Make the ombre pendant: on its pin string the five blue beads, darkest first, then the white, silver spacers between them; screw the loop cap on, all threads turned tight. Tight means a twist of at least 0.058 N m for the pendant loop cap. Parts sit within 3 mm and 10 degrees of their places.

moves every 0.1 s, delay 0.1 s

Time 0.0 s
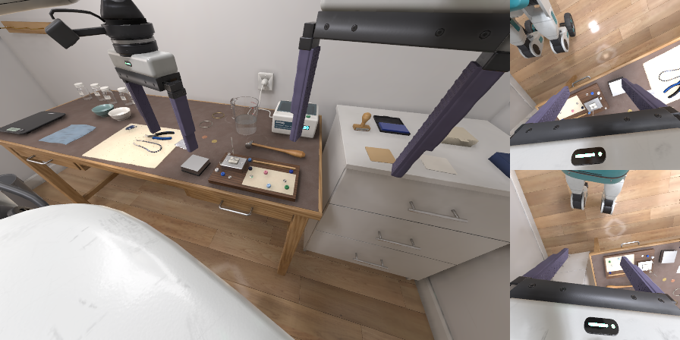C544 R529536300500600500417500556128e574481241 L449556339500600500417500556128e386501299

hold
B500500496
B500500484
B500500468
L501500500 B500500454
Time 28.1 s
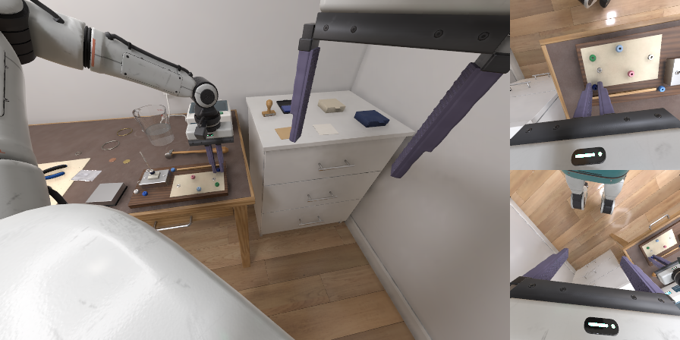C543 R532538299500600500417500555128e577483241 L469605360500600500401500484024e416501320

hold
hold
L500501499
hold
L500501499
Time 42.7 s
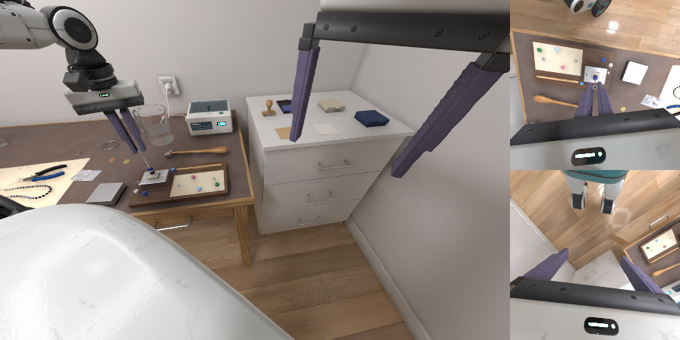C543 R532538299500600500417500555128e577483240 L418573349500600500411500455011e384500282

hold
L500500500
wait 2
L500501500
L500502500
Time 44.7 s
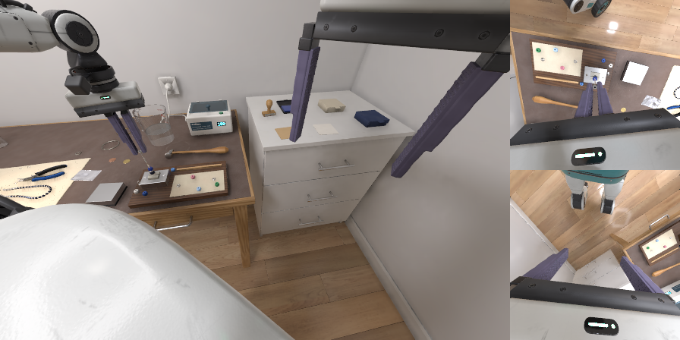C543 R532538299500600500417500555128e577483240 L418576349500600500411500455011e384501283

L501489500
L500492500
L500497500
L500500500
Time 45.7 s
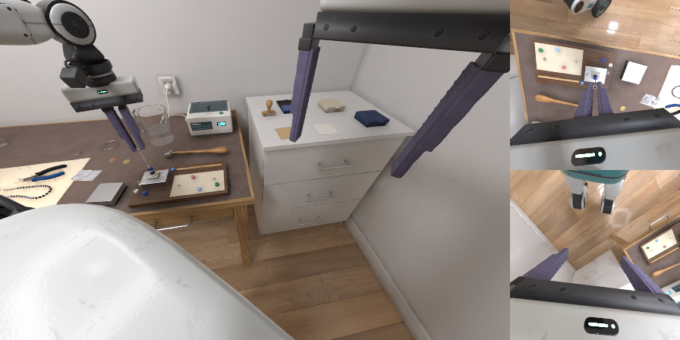C543 R532538299500600500417500555128e577483240 L418573349500600500411500455011e384500282

L500505500
L500505500
L500505500
L500505500
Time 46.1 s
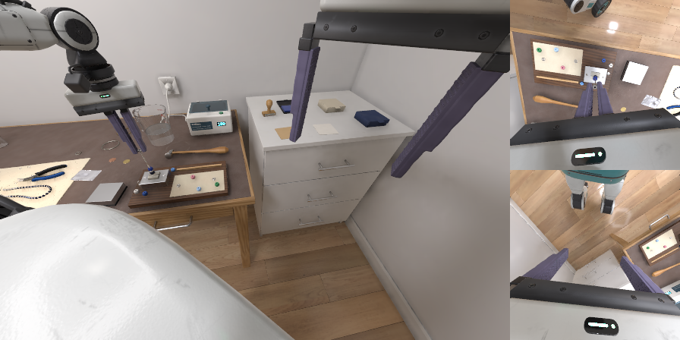C543 R532538299500600500417500555128e577483240 L418575349500600500411500455011e384501283

L501504500
L501504501
hold
hold
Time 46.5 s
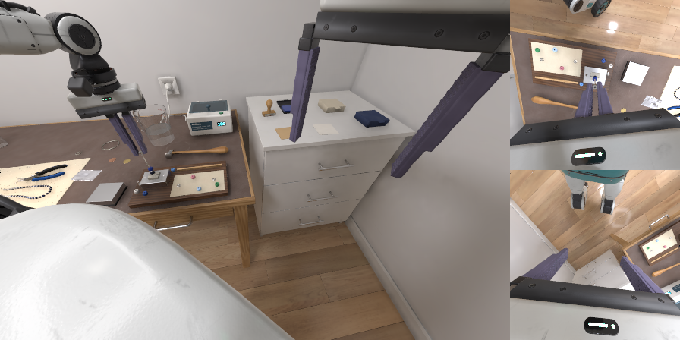C543 R532538299500600500417500555128e578483241 L418577349500600500411500455011e384501283

hold
L501506500
L501513500
L501521501
L501525501
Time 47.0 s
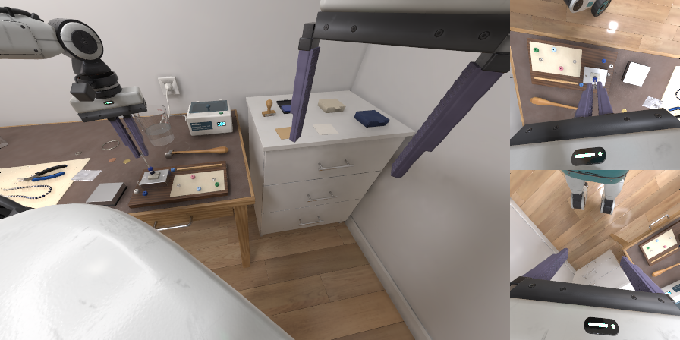C543 R532538299500600500417500555128e577483241 L418580349500600500411500455011e383502284

L501524500
L501519500
L501513500
L501508500500500500513
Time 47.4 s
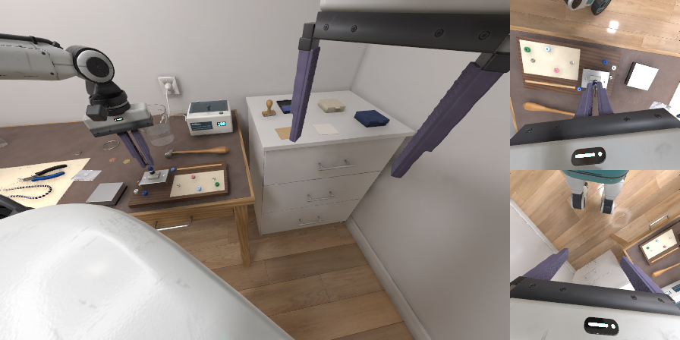C543 R532538299500600500417500555128e578483240 L418590349500600500411500455011e383504285

L501504500
hold
hold
hold
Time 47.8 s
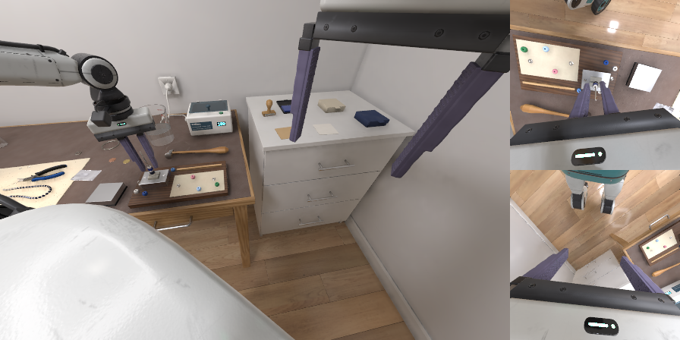C543 R532538299500600500417500555128e577483240 L418591349500600500411500455024e383505286

hold
L500494500
L500486500
L500475500
L499466500
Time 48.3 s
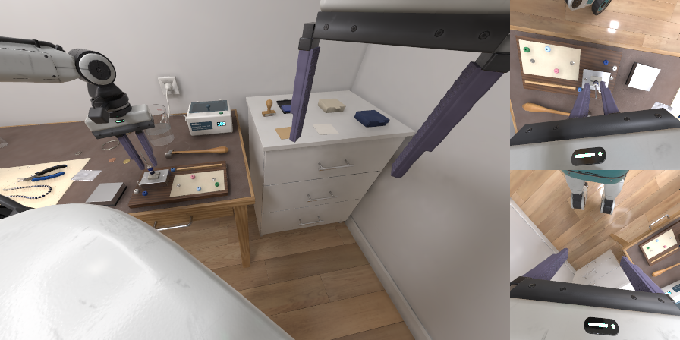C543 R532538299500600500417500555128e577483240 L419587349500600500411500455024e383503284

L499464499
L499469496
L497480486500498500500
L496492476500497500500
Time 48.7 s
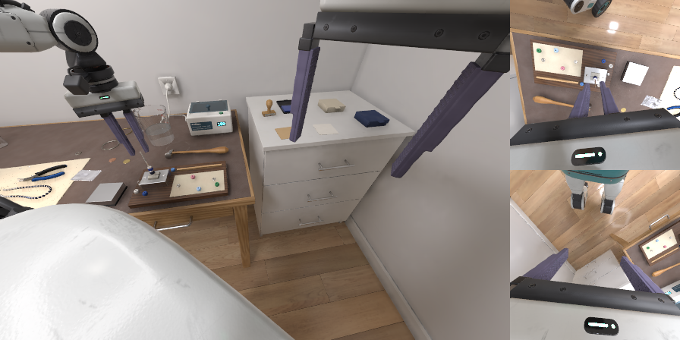C543 R532538299500600500417500555128e577483241 L418574348500600500411500455024e383501282

L495507473500496500500
L495521476499496500500
L497533484499496500500
L498540491500495500500
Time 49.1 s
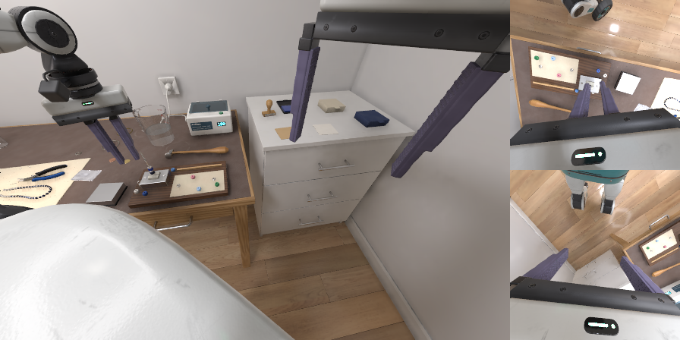C543 R532538299500600500417500555128e577483241 L416578337500600500414500450024e382499271

L499539495500496500500
L500533496500497500500
L500526497500498500500
L500520498500499500500
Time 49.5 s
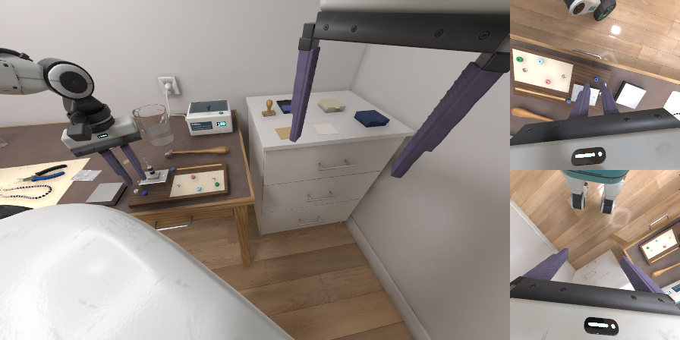C543 R532538299500600500417500555128e577483240 L416594335500600500417500445024e381501273

L499514499
L500508500
L500503500
hold
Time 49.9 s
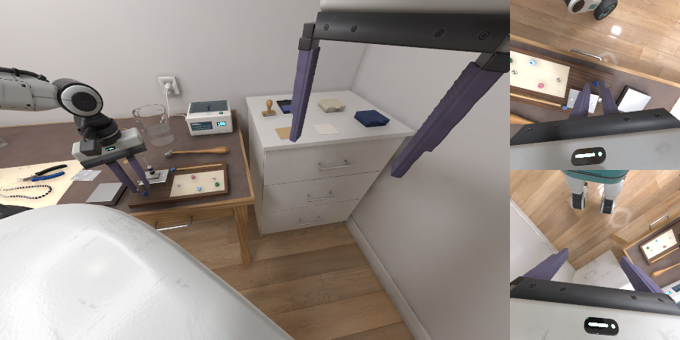C543 R532538299500600500417500555128e577483240 L416599334500600500417500444024e381501275

hold
hold
hold
L500505500
L499511500
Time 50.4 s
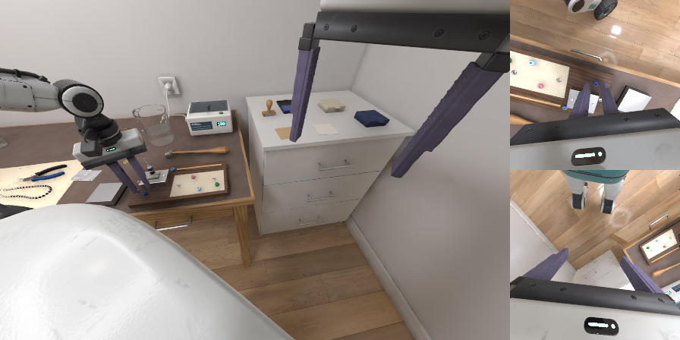C543 R532538299500600500417500555128e577483240 L415600334500600500417500444024e381502275

L499514500
L500513500
L500509500
L500505500
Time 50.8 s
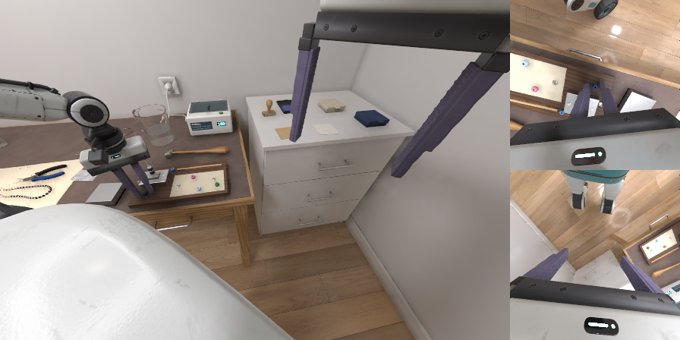C543 R532538299500600500417500555128e577483240 L415605334500600500417500444024e381503277

hold
L500501500
L500500500500499500484
L500500500
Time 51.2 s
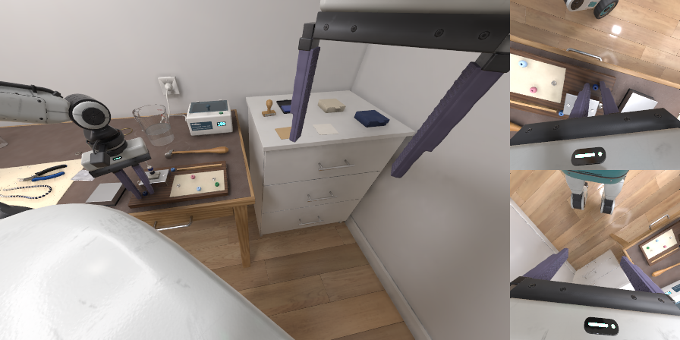C543 R532538299500600500417500555128e577483240 L415606334500600500417500444024e381503277

hold
hold
hold
hold
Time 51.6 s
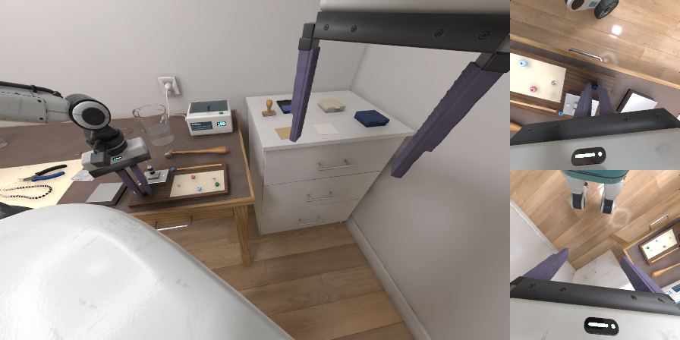C543 R532538299500600500417500555128e577483240 L415606334500600500417500444014e381503277

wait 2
L500494500
L500487500
L500476501
L500465501
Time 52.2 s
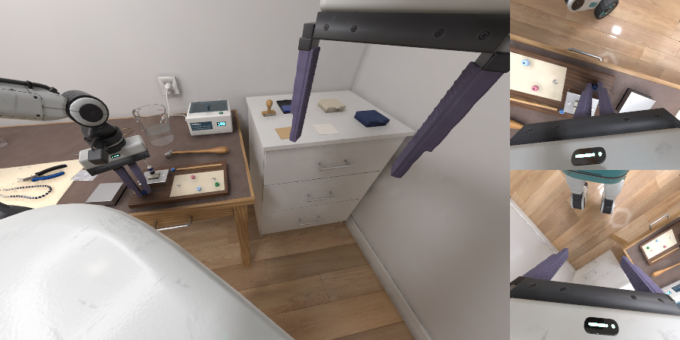C543 R532538299500600500417500555128e577483240 L415602334500600500417500444014e381501275

L501457503
L501453505
L501455506
L502460508
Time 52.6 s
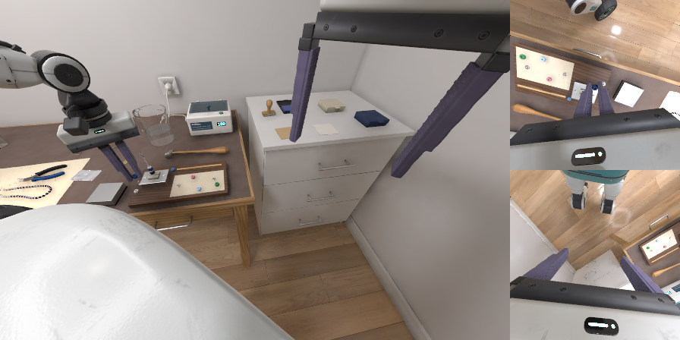C543 R532538299500600500417500555128e577483241 L415583336500600501417500443014e382498270

L503472516
L505484523
L505494524
L504500521
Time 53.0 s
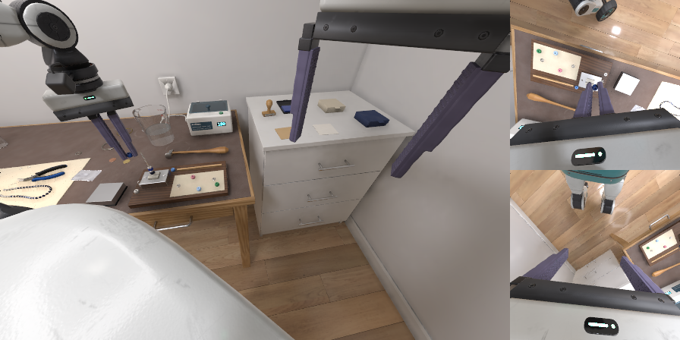C543 R532538299500600500417500555128e577483241 L417572344500600500417500444014e383499278

L503502514
L502501509
hold
hold
